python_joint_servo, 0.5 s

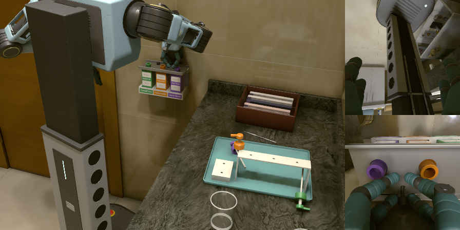R joints 64 4 -77 66 -123 84 133, 523 34 943, 12 4 -99, -30 95 0, 5, tips 19 -11 131, 19 10 131, -19 14 132, -19 -14 132. L joints -41 40 10 137 -112 105 -32, 156 229 924, -41 -39 -82, 54 -83 13, 112, tips 19 66 131, 19 -66 131, -19 -66 131, -19 66 131. Torso joints 803. Base. Camera -816 -959 1644, 69 51 -51, 60 -80 1
right.servo_j([1.125, 0.063, -1.344, 1.158, -2.143, 1.464, 2.315])
right.gripper.move(0.005)
right.move_thumb(0.019, -0.011, 0.131)
right.move_index(0.019, 0.010, 0.131)
right.move_middle(-0.019, 0.014, 0.132)
right.move_ring(-0.019, -0.014, 0.132)
left.servo_j([-0.709, 0.692, 0.166, 2.394, -1.951, 1.840, -0.550])
left.gripper.move(0.112)
left.move_thumb(0.019, 0.066, 0.131)
left.move_index(0.019, -0.066, 0.131)
left.move_middle(-0.019, -0.066, 0.131)
left.move_ring(-0.019, 0.066, 0.131)
torso.move(0.803)
base.move(0.000, 0.000, 0.000)

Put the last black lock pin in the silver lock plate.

right.servo_j([1.128, 0.041, -1.340, 1.107, -2.127, 1.462, 2.286])
right.gripper.move(0.007)
right.move_thumb(0.019, -0.012, 0.131)
right.move_index(0.019, 0.011, 0.131)
right.move_middle(-0.019, 0.008, 0.130)
right.move_ring(-0.019, -0.007, 0.130)
left.servo_j([-0.708, 0.692, 0.166, 2.393, -1.951, 1.841, -0.550])
